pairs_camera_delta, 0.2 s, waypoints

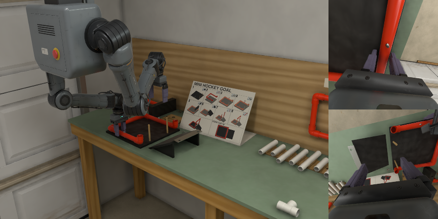R -32 -62 1829, 4 93 36, -71 -23 67, 94. L -257 136 2039, 4 93 35, -72 27 -64, 38. Base. Camera 873, -4 -93 -36

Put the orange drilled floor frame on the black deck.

L: position x=-1 y=+1 z=+0 rotation rx=+0.1 ry=+0.0 rz=-0.1 grip=+9
